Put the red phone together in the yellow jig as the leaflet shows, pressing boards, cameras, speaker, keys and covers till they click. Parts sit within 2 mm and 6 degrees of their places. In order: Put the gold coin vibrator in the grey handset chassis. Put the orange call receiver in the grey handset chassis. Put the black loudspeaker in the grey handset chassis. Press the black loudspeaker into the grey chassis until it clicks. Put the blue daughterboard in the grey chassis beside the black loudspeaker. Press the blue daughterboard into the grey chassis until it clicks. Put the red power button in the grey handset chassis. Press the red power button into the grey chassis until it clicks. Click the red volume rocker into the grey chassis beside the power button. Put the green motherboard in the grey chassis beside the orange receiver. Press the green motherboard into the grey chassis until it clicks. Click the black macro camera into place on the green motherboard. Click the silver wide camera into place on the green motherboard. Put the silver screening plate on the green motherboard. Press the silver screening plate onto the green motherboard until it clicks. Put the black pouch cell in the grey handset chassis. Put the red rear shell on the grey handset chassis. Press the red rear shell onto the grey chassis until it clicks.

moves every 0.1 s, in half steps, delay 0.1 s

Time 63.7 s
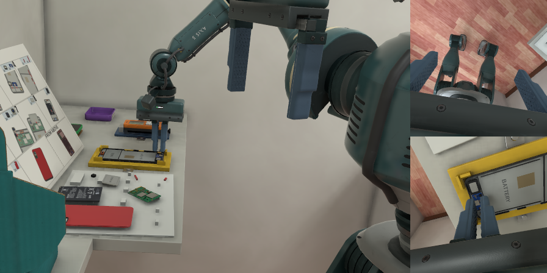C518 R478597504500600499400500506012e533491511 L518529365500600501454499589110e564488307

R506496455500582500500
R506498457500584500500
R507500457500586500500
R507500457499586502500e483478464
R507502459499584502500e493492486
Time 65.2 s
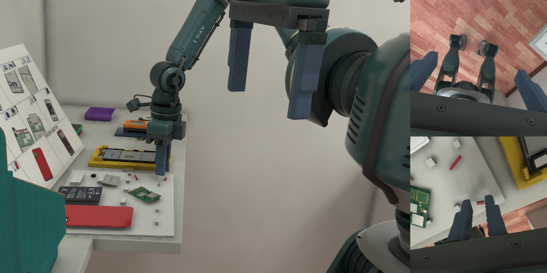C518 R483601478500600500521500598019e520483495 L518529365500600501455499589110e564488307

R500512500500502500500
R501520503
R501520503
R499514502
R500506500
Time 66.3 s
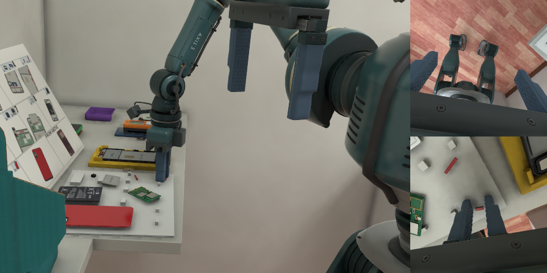C518 R484605478500600500523500597014e517485494 L518529365500600501454499589110e564488307

hold
R500492500497496503500
R498474499492490508500
R499468502484478517500
R499476502476464531500
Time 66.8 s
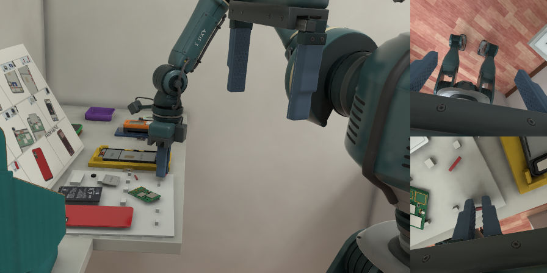C518 R483602478496600495518505598011e521484497 L517529365500600501455499589110e564488307

R500486500473456538500e595530578
R502490501474458539500e590540569
R500492500478462541500e589548562
R499492502483464540500e589560556
R501492503487466540500e590568550
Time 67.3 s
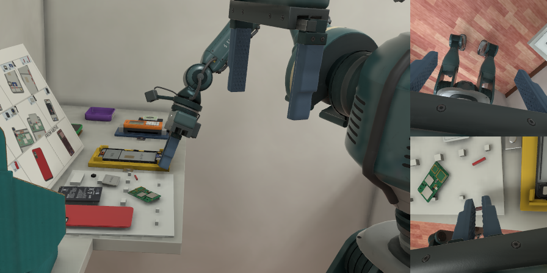C518 R483598478469589466476527593011e545492515 L518529365500600501454499589110e564488307

R501494503486468542500e589580545
R501496503487470545500
R501500503489472545500e585604526
R500506500489472550500e581612515
R500510500492472555500e575620504
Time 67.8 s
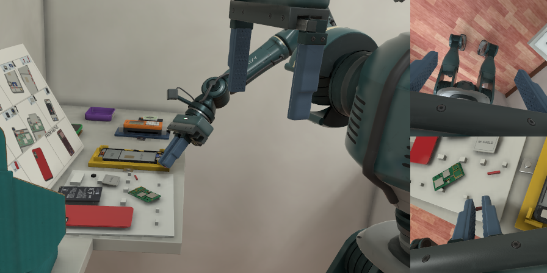C518 R483597479449566445441520579011e569515526 L518529365500600501454499589110e564488307

R500516500494478550500e559616495 Le499500502
R499524497494484539500e540602489
R499520497499490523500
R498510499501496509500
R500502500
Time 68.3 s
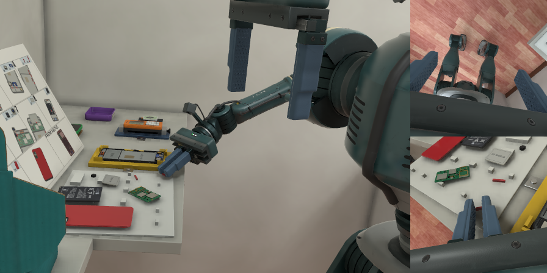C518 R483601479439543434427500568011e582542525 L518529365500600501455499589110e564488307

R500500500500500500500
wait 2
R500502500
R499506502
R499508502
hold
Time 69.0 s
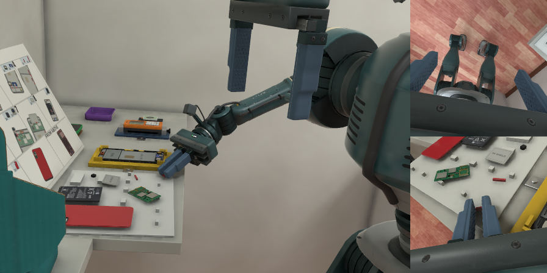C518 R483602479439543434427500568011e582543525 L518529365500600501454499589110e564488307

hold
R500500500500500500508
hold
hold
hold
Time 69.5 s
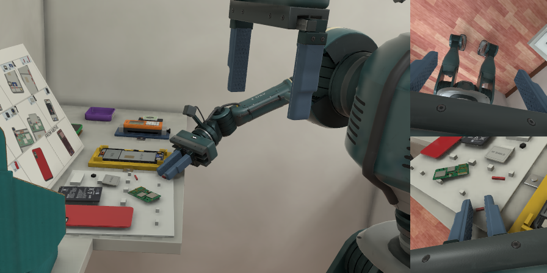C518 R483602479439543434427500568019e582543525 L518529365500600501454499589110e564488307

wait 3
R500490500502496501500
R502476501505490504500
R502472501514476513500
R502482501526456520500
R499490502534444523500
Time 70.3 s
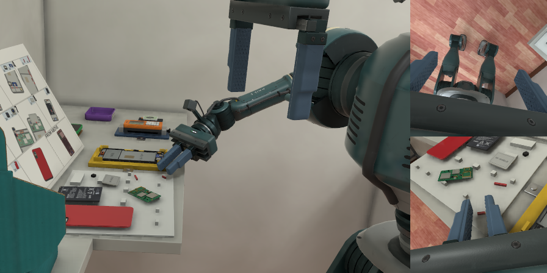C518 R483598479443544431421494561019e582541526 L518529365500600501454499589110e564488307

R498494504539442521500
R501496503542442518500
R503498503546444515500
R503502503549446512500
R501504503551448509500e450468505
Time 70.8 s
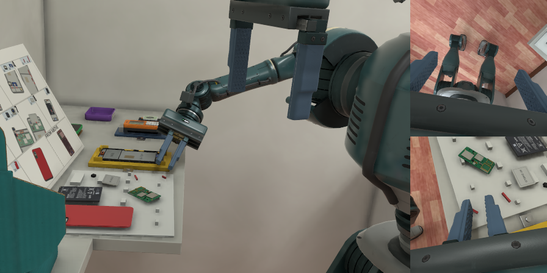C518 R483597480472563427407464505019e568536529 L518529365500600501454499589110e564488307

R500506500554452506500
R500506500558456503500
R500508500561458500500
R500508500564462499500e437490495
R500510500560468497500
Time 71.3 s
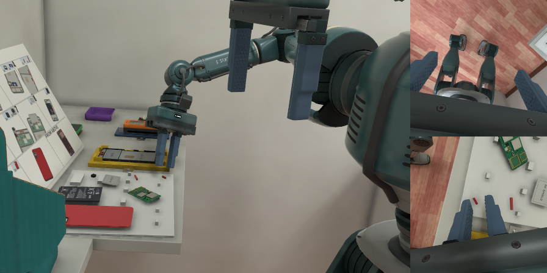C518 R484598480495592461419473447019e554527529 L518529365500600501454499589110e564488307

R500512500554474497500
R500510500536484498500
R498506499515494500500
R499502502
R499500502500500500500
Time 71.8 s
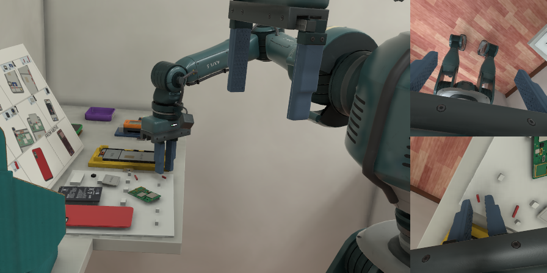C518 R484601480500600499432500427019e540528527 L517529364500600501454499589110e564488307

R500500500500500500493
hold
hold
R500506500
R499514502
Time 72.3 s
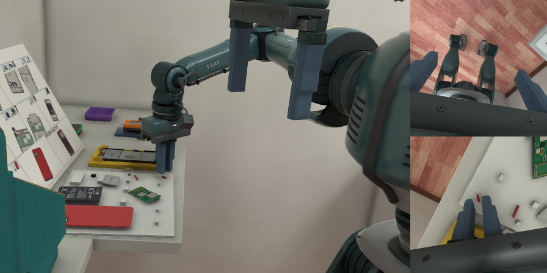C518 R484601480500600500432500427012e540528527 L518529365500600501454499589110e564488307

R499518502500502500500
R500514500
R500508500
R500504500
hold
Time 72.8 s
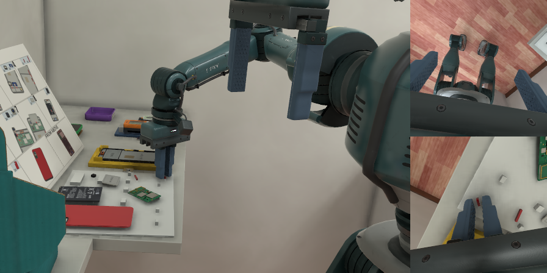C518 R484604480500600499431500427012e539528527 L518529365500600501454499589110e564488307

hold
R500500500500500500488
hold
hold
hold
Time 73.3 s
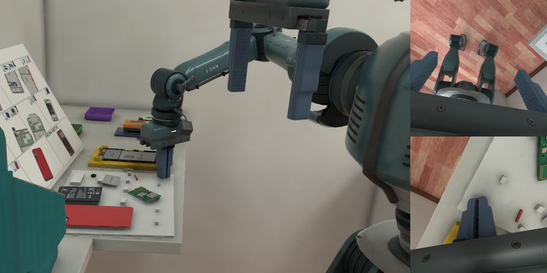C518 R484605480500600499431500427003e539528527 L518529365500600501454499589110e564488307

hold
R499486502500510500500
R497464507500526500500
R489456519500550500500
R482464536500572500500
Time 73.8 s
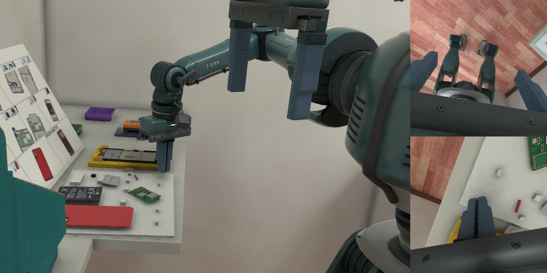C518 R483600482500600499422500437002e540527527 L518529365500600501454499589110e564488307

R477478544500586500500e512502503
R476488546500590500500e506504501
R478494545500590500500e504500500
R479496543500590500500e502500501
R477498543502592501500e497502501
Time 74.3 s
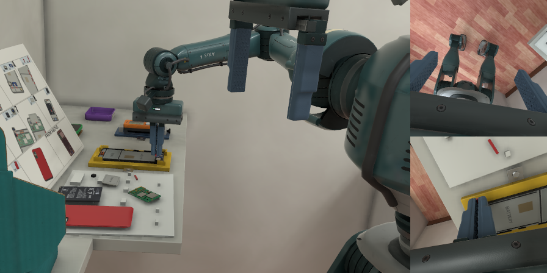C518 R477595493500600499401500512002e543527527 L518529365500600501455499589110e565489307

R477502543502592501500e496502500
R478504545500590500500
R477502544500590500500
R476502546500592500500
R475504548500590500500
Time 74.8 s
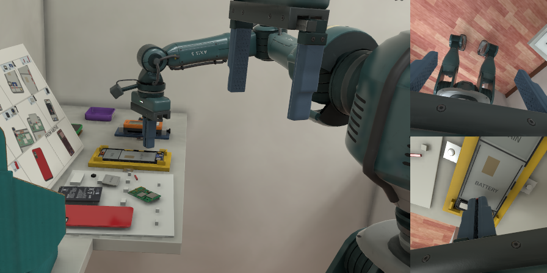C518 R471595505500600499444501583002e542527527 L518529365500600501454499589110e564487307

R478512545502578501500
R482524536502558501500
R489522521502534501500e490510498
R494510508
R499500502500502500500
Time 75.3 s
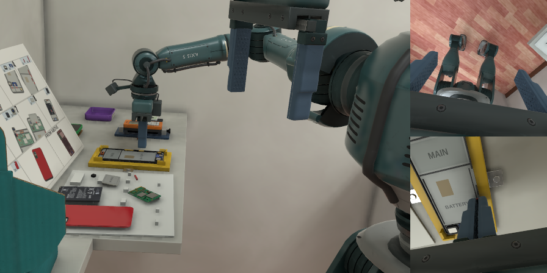C518 R466600514500600500496500600002e538528526 L517529365500600501454499589110e564488307

R502498501
hold
R500506500
R500514500
R500514500
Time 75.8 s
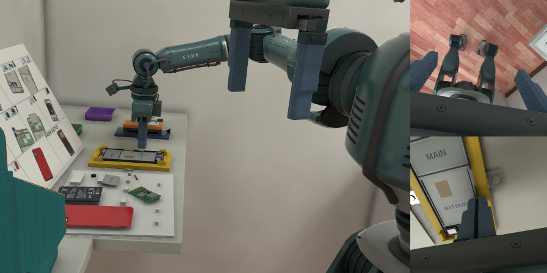C518 R466600514500600500496500600002e538528526 L518529365500600501454499589110e564488307

hold
hold
R500500500500500500510
R500500500500500500507
hold
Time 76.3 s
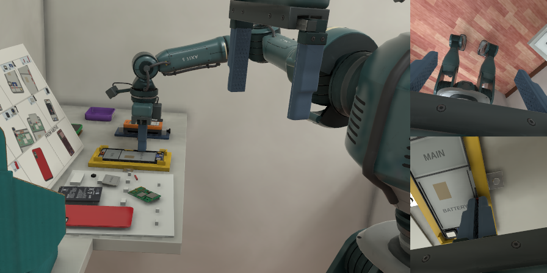C518 R466602514500600500496500600008e538529526 L518529365500600501455499589110e564488307

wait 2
R500496500
R500492500
R499492497
R496494494
R497498492
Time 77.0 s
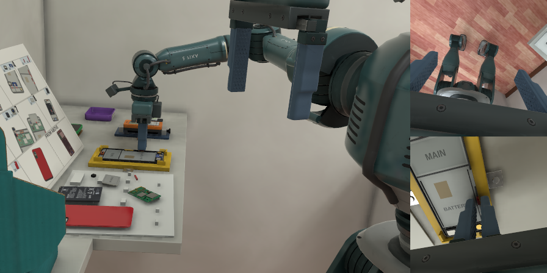C518 R466600514500600500496500600008e538528526 L518529365500600501454499589110e564488307

hold
hold
R500500500500500500492
hold
hold
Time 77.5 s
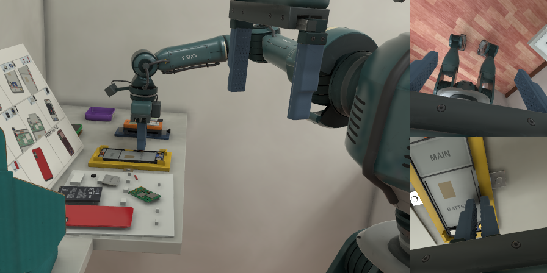C518 R465600513500600500496500600003e538529526 L518529365500600501454499589110e564488307

hold
hold
R500504500
R500508500
R500514500
R500516500
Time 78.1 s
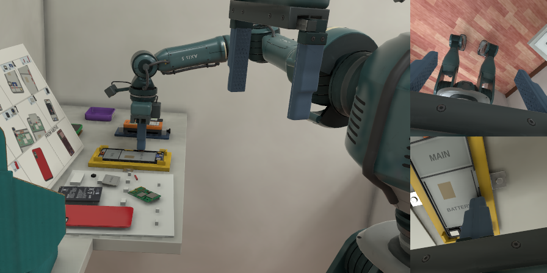C518 R465601513500600500496500600000e538529526 L518529365500600501454499589110e564488307

R502514501
R502514501
hold
hold
R502498501
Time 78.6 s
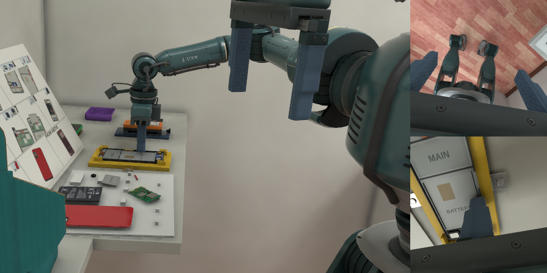C518 R465602513499600500496500600000e537529526 L518529364500600501454499589110e564488307

R502486501
R500484500
hold
hold
hold
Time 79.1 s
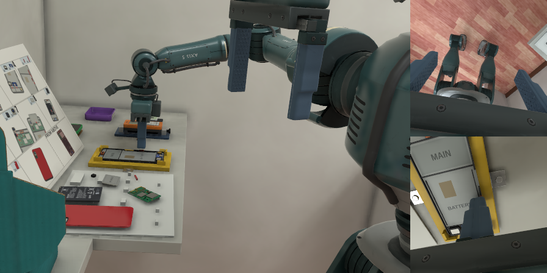C518 R466599513500600500496500600000e538528526 L518529364500600501454499589110e564488307

R500486485500486500513
R503474468500468500500
R503478453500444500500
R502488444500424500500
R504496441500412500500
